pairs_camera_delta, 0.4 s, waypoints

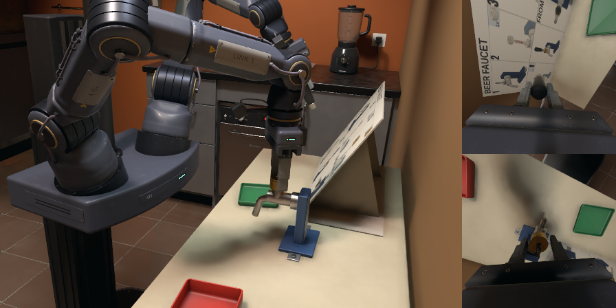R 98 52 858, -3 93 36, -14 -36 92, 46. L 198 -182 1147, 49 85 22, -85 40 33, 30. Base. Camera 491, 3 -93 -36

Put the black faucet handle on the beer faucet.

R: position x=+0 y=+1 z=+0 rotation rx=+1.8 ry=-48.7 rz=-18.7 | L: position x=+0 y=+0 z=+0 grip=-8
